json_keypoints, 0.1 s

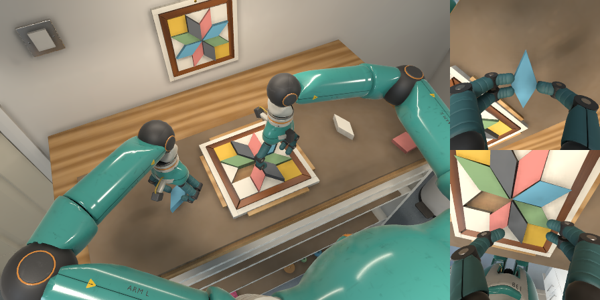R 451 -4 75, -4 4 -100, 30 -95 -5, 67, tips 0 -41 140, 12 42 143, -12 43 143. L 460 272 65, 0 0 -100, 65 76 0, 32, tips 0 26 129, 12 -23 130, -12 -23 131. Base. Camera 42 270 778, 56 -18 -81, -39 -92 -6
{"right": {"points": [455.6, -8.5, 194.7, 437.5, 37.4, 77.0, 463.6, -45.4, 72.8], "thumb": [0.0, -41.5, 140.5], "index": [11.5, 42.4, 143.1], "middle": [-11.5, 42.7, 143.4]}, "left": {"points": [460.3, 272.5, 185.2, 476.7, 292.0, 65.1, 442.9, 252.9, 65.3], "thumb": [0.0, 25.5, 129.4], "index": [11.5, -23.1, 130.4], "middle": [-11.5, -23.4, 130.5]}, "base": [0.0, 0.0, 0.000]}

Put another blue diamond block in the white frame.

{"right": {"points": [469.8, -38.1, 206.7, 456.7, 22.4, 89.2, 475.5, -89.9, 84.5], "thumb": [0.0, -55.8, 145.5], "index": [11.5, 55.5, 146.1], "middle": [-11.5, 55.5, 146.4]}, "left": {"points": [462.2, 246.3, 193.2, 474.0, 260.3, 73.2, 448.1, 233.9, 73.3], "thumb": [0.0, 16.6, 125.0], "index": [11.5, -15.3, 127.4], "middle": [-11.5, -15.6, 127.4]}, "base": [0.0, 0.1, 0.000]}
